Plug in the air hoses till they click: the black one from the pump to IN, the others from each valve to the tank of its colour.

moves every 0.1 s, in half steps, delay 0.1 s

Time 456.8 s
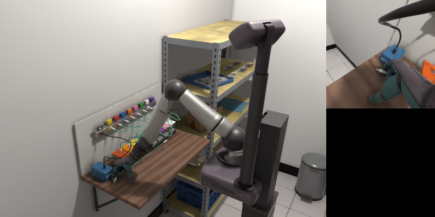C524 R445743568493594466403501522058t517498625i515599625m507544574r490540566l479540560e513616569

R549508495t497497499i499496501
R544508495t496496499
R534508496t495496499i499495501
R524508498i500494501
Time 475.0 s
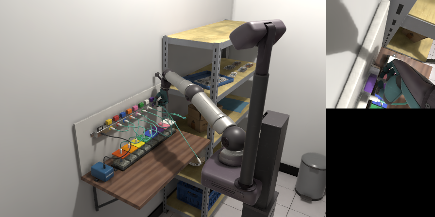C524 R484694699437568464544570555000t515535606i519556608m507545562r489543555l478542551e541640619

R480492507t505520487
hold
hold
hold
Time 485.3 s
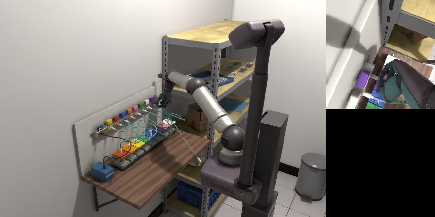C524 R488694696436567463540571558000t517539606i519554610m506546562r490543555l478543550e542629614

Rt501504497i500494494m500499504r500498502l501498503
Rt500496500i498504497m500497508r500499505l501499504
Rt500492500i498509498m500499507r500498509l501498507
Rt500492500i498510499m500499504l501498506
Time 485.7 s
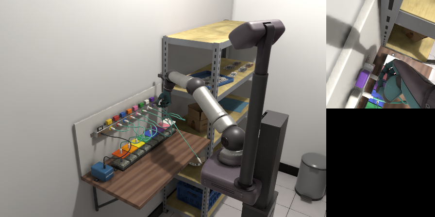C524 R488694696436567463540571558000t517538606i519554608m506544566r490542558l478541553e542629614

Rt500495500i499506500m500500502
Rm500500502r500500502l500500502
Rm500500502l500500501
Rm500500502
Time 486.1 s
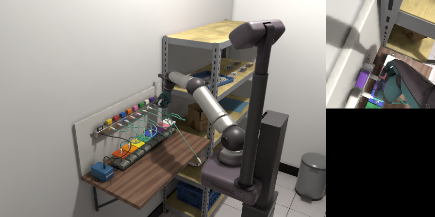C524 R488694696435567463540571558008t517531606i518563607m506543571r490541565l479539559e542629614

Rm500500502
Rm500500502
hold
R502498497
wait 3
R508488502t500498500i500502500
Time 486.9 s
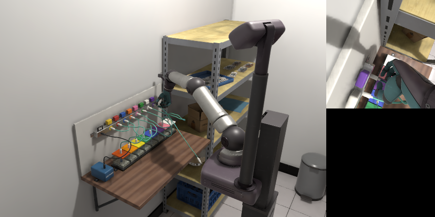C524 R488694696435567463540571558008t517531606i518563607m506543574r490541566l478539559e542628614

R518478505501500498500
R529466505508496493500
R538460498519492487500
R537462487534484480500
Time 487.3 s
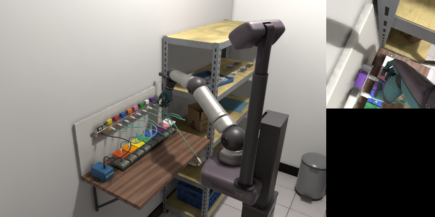C524 R491691697437568464541570559011t517529606i518565607m506543574r490541566l478539559e543628614

R535468474547478474500
R537476459553472468500
R539480446555468464500
R542484437554464461500
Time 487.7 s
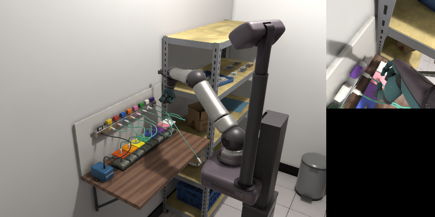C524 R497687694450583474541549577011t517529606i518565607m506543574r490541566l478539559e541615604

R544488430552460460500
R545494429549458458500
R543500428546454459500
R542506429542452457500
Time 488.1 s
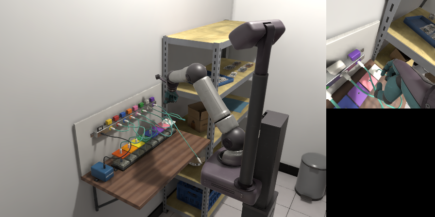C524 R504686685472596491530518594011t517529606i518565607m506543574r490541566l478539559e538602586

R544510430540450458500
R544514433535448458500
R544520433531446460500
R546526434527444460500
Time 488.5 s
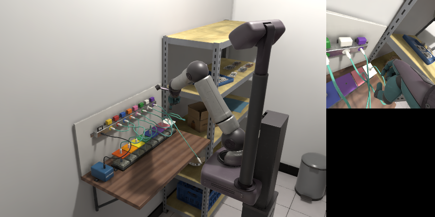C524 R511688676494600507506493600011t517529606i518565607m506543574r490541566l478539559e538595572

R548530435524440461500
R550534436522438462500
R550536439518436464500
R552542440514434467500
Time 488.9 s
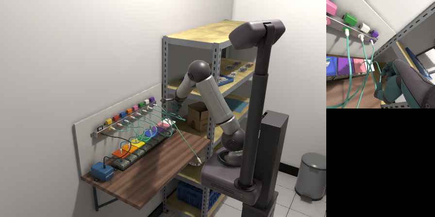C524 R519692667510597521472482594011t517529606i518565607m506543574r490541566l478539559e539592563

R553544443511434467500
R553548443508432470500
R555548443506430473500
R556550442502428476500
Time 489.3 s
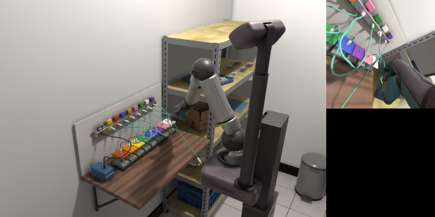C524 R527699659517593532439484578011t517529606i518565607m506543574r490541566l478539559e543590562

R558550441499428481500
R559552439497426485500
R560554437495426488500
R563556437494424490500
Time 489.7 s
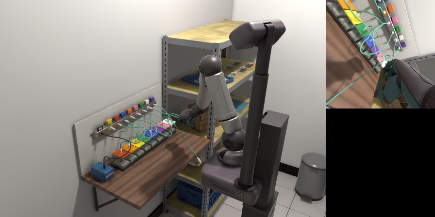C524 R535706651514591539413492549011t517529606i518565607m506543574r490541566l478539559e552588569

R563558437493424492500
R565562438492424493500
R563566441491426495500
R558566450493426496500
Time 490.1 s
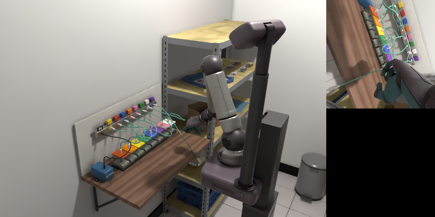C524 R544715642503592540401498512011t517529606i518565607m506543574r490541566l478539559e555590579

R549562458494426499500
R541560468497424501500
R532556476499424502500
R523556483500424500500
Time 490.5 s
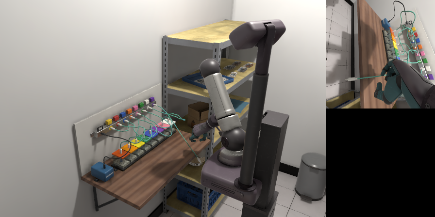C524 R550725635489593536404499473011t517529606i518565607m506543574r490541566l478539559e555598593

R515556490500424500500
R509556496500424500500
R507552499500426500500
R506546501501432498500
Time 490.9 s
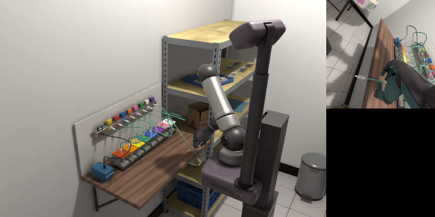C524 R552733634475592529422499437011t517529606i518565607m506543574r490541566l478539559e554608605

R504538500501442498500
R503526499501460498500
hold
hold
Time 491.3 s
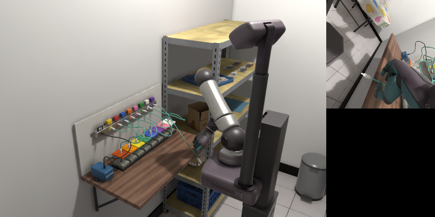C524 R552739634469593521443500418011t517529606i518565607m506543574r490541566l478539559e552616611

hold
hold
R507520492496500495500
R512540484492502489500
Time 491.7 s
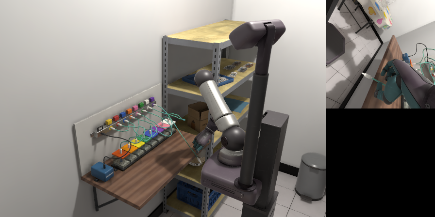C524 R552739634468593520445500416011t517529606i518565607m506543574r490541566l478539559e551617611

R514558478490502485500
R513564477490502485500
R505558487492502489500
R497548494
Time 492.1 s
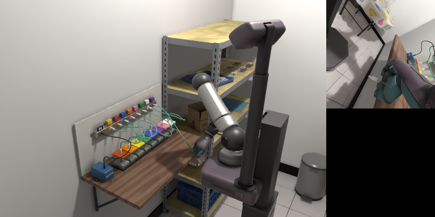C524 R554748631475595516445499417011t517529606i518565607m506543574r490541566l478539559e549622614

R494532499
hold
hold
hold
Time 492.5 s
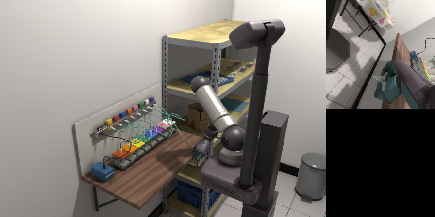C524 R554753631477596515444499417011t517529606i518565607m506543574r490541566l478539559e548627616

hold
R500502500506504506500
R498504499512508511500
R498504499512510511500
hold
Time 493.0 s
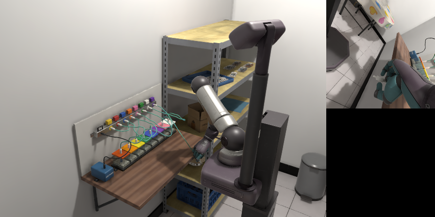C524 R553753631475595517443500418011t517529606i518565607m506543574r490541566l478539559e548627617

hold
hold
hold
hold
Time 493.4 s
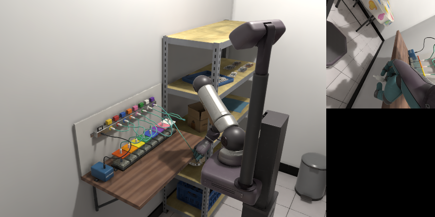C524 R553754631473594521440501420011t517529606i518565607m506543574r490541566l478539559e550627617

Rt500505500i500496500
hold
Ri500496500
Ri500495500
Rt500501500
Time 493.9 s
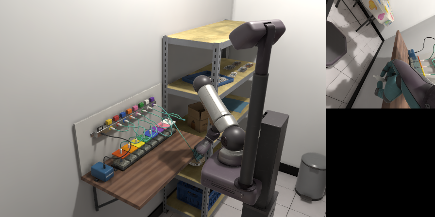C524 R553754631473594521440501420004t517533606i518561608m506543574r490541566l478539559e550627617

Rt500501500i501495500
Rt500502500i501495500
Rt500503500i501495500
Rt500502498i500498498
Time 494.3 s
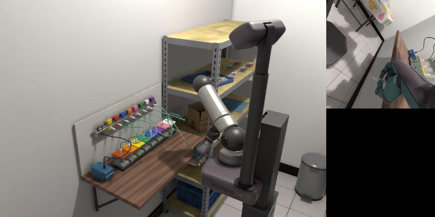C524 R553754631473594521440501420001t517534607i519557608m506543574r490541566l478539559e550627617

Rt501509494i501492494m500500498r500500498l501500498
Rt502515490i503487490m500500497r500500497
Rt502517490i503485490m500500497l501500497
Rt502518490i503484490m500500497r500500497
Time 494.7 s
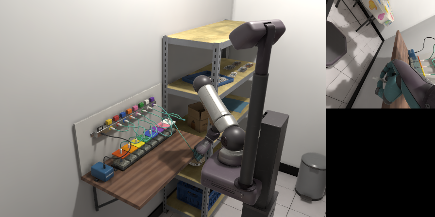C524 R553754631473594521440501420001t518534606i519557608m506543572r490541563l479539558e550627617

Rm500500497r500500497l501501497
Ri503484490m500500497
Rm500500497r500500497l500500498
Rm500500497l500500498
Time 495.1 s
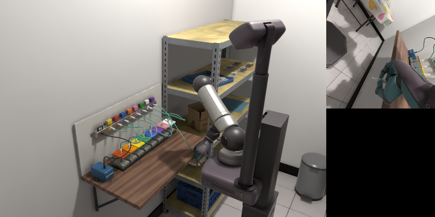C524 R553754631473594521440501420000t518534607i519556608m506543568r490541560l479540555e550627617

hold
Rm500500497r500501498l500501498
R501496498
R501484498
R498466499501500503500m500501499r500501499l500501499
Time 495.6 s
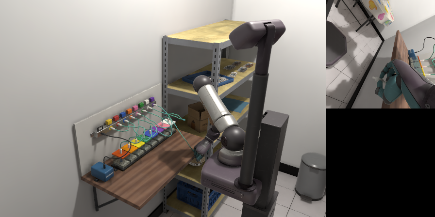C524 R553754631473594521440501420000t518534607i519556608m507543564r490541557l478540552e550627617

R490450506506500510500
R478438515511500518500
R459428528516502525500m500501500r499501499
R442420538519502531500
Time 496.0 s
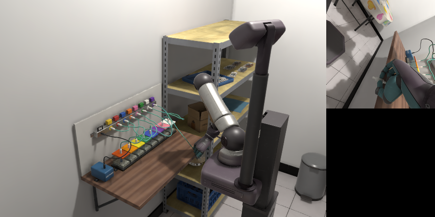C524 R552748632469592523440500420001t518534607i519556608m507544563r490542557l478541551e551622615

R428414547522502535500
R420410553523502536500
R415410558525504537500
R412410559525504537500
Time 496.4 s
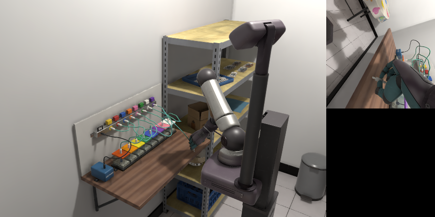C524 R541735639455583532440498420001t518534607i519556608m507545563r489543556l478541551e555615611

R409414559524504539500
R408418561524502539500
R405424564524502539500
R401432566524502539500
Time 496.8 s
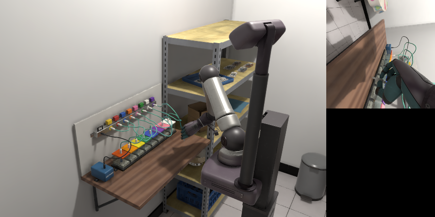C524 R527722648441569543439497421001t518534607i519556608m507545563r489543556l478541551e557610607

R395446569524504539500
R391460572524504539500
R387476574524504539500
R384488577523504536500
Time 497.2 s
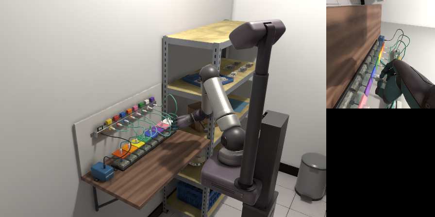C524 R511712659430550551439494421001t518534607i519556608m507545563r489543556l478541551e557612609

R384502577519504531500
R387512574516502525500
R413522557
R443526537
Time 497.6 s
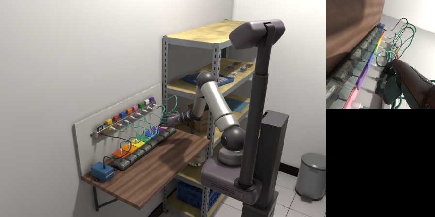C524 R493711671424532556439492422001t518534607i519556608m507545563r489543556l478541551e554622615

R472522517503502504500
hold
R497504501
hold
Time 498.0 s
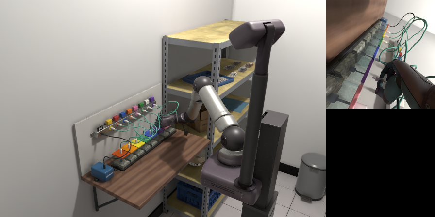C524 R486714676423527557439491422001t518534607i519556608m507545563r489543556l478541551e551628618

hold
hold
R500506496501500498500
R501514494499498497500
R501516494
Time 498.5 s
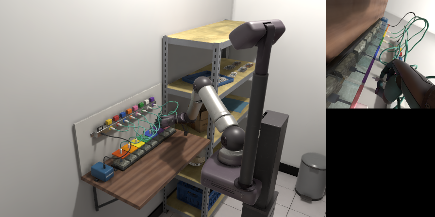C524 R486715676423527558438492422001t518534607i519556608m507545563r489543556l478541551e551629618

R502514497
R501510498501500498500
R501510498
R501510498
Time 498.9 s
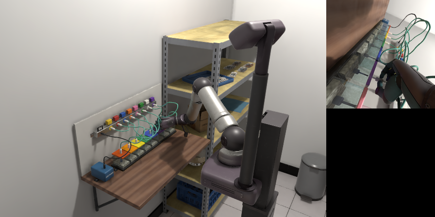C524 R486718676423528557439492421001t518534607i519556608m507545563r489543556l478541551e551630619

R501510498
R501510498
R501514498
hold
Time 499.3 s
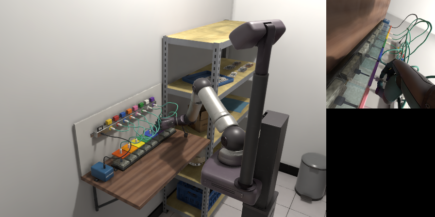C524 R486719676423528557439493421001t517535607i518556608m507545563r489543556l478541551e550631619

hold
Ri504483489
hold
hold
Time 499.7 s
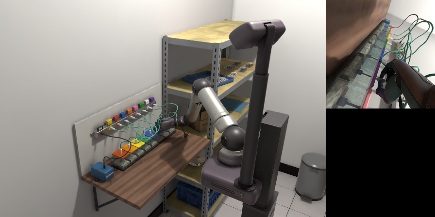C524 R485720676423528557439493421001t516535607i518556609m507545563r489543556l478541551e550632620

hold
hold
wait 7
R501504498491500495500t504521486i505480485
R503506499484498491500t504522486i505479485
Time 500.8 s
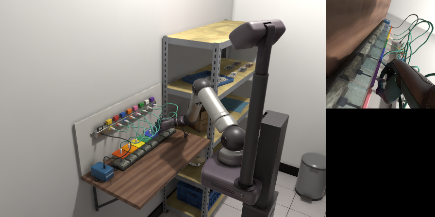C524 R485720676423528557439493421001t516535607i518556609m507545563r489543556l478541551e550632620

R503508499477498487500
R503512499477498487500i505479484
R503516499481498489500i505478483
R505520498
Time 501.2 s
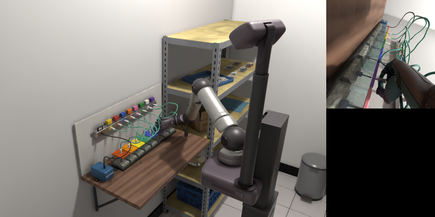C524 R486720676424537553439488422000t516536607i518557609m507545563r489543556l478541551e550631619

R507526499
R508528498
R509530500
R510530499
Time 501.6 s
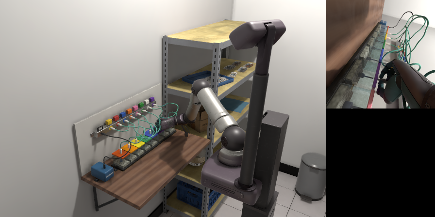C524 R486723676424541551439486422000t515539605i519552607m507545563r489543556l478541551e549633620

R507520499t505518489i504484489
hold
hold
Rt505518487i504482487
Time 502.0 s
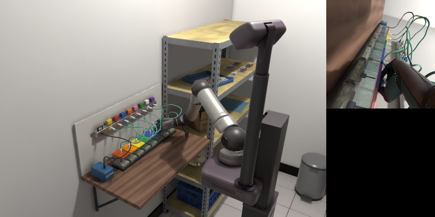C524 R486723676424540551440486422000t516541605i519551607m507545563r489543556l478541551e549634620

Rt505519487
hold
hold
R500500500500500500500
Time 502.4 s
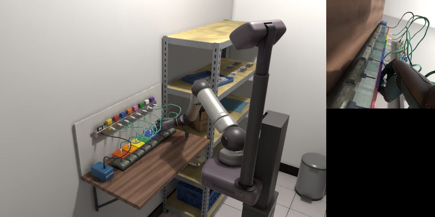C524 R486723676424540551440486422000t516542605i519551607m507545563r489543556l478541551e549634620

hold
hold
Ri504481486
hold
hold
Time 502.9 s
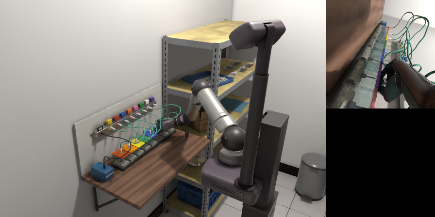C524 R486723676424540551440486422000t516541606i520550607m507545563r489543556l478541551e549634620

R504498497t504515489i503486489m500500501r500500501l500500501
R510492494t503503497i501499496m500499505r501497503l501498503
R516484488t502490500i498512500m500498506r501498505l501498504
R523478483t502487502i498515501m500499509r500499508l501498507
R531474478m500500508r500500506
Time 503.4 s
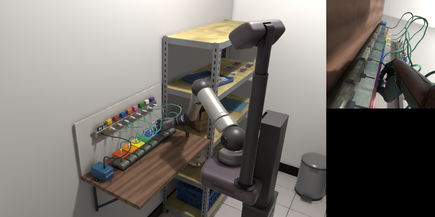C524 R488723676424540551439486422000t517537605i519556606m507543568r490540560l479539554e550633620

R537478475t500494501m499501508r500500504
R543484469r500500502l500500502
R546486466
R548488463
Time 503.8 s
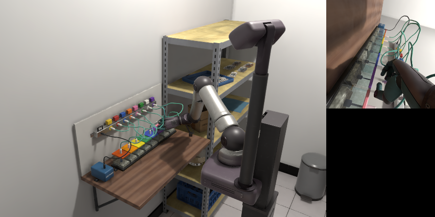C524 R493719672424540552439486422011t518528607i518566608m506544577r490540566l479539560e552628618

R550488464
R550490464m500500499
R552490465i499500500
R550490464m501500498
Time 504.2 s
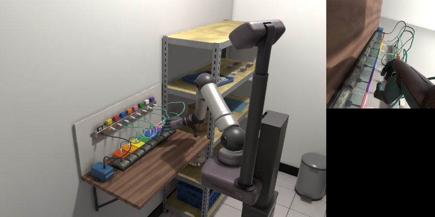C524 R500718667424540551439486422012t518528607i518566608m506544577r490540566l478539560e554624617

R550490464m501500498
R546490466m500500498
R542492471
R530494480
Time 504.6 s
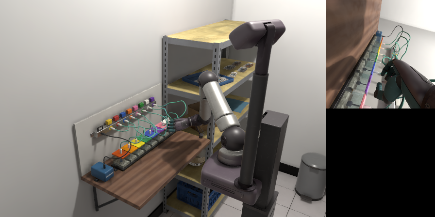C524 R508717662424540551439486422012t518528607i517566608m506544574r490540566l478539560e557620616

hold
hold
hold
R502498497
